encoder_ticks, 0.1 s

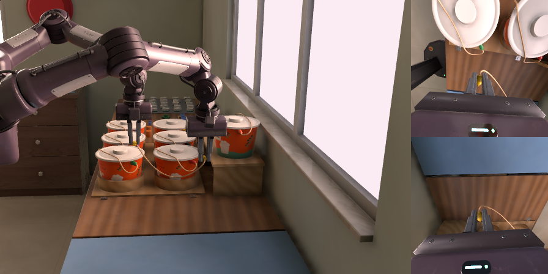R joints 117 25 -128 68 -66 36 65, 621 -197 213, 4 13 -99, -94 34 0, 12. L joints 119 15 -117 91 -71 28 54, 503 50 212, -1 -1 -100, 94 -34 0, 12. Torso joints 703. Base. Camera -27 -1299 644, 49 83 -28, 86 -50 2
3377,2327,594,2827,1294,2453,2785,12,3408,2219,721,3084,1243,2369,2667,12,703,0,0,2048

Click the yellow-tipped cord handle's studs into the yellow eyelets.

3391,2305,577,2815,1284,2501,2604,8,3413,2231,697,3026,1230,2391,2773,8,703,0,0,2048
